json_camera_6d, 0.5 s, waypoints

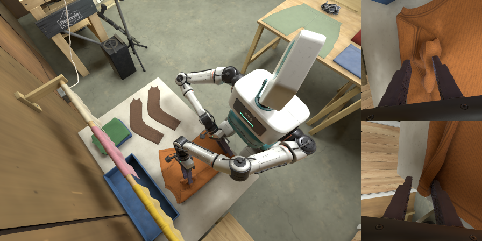R 292 198 1125, 57 80 20, -31 -1 95, 36. L 41 336 1063, 15 85 51, -52 -37 77, 40. Base. Camera 1152, -4 -42 -91
{"right": {"position": [0.292, 0.198, 1.125], "rotation": [-0.757, 0.605, -0.245, -0.314, -0.009, 0.949], "gripper": 0.036}, "left": {"position": [0.041, 0.336, 1.063], "rotation": [-0.841, 0.382, -0.383, -0.519, -0.366, 0.773], "gripper": 0.040}, "base": [0.000, 0.000, 0.000]}

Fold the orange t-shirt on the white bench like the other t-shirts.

{"right": {"position": [0.291, 0.196, 1.124], "rotation": [-0.757, 0.606, -0.245, -0.313, -0.006, 0.950], "gripper": 0.036}, "left": {"position": [0.041, 0.335, 1.063], "rotation": [-0.840, 0.383, -0.383, -0.523, -0.387, 0.759], "gripper": 0.040}, "base": [0.000, 0.000, 0.000]}
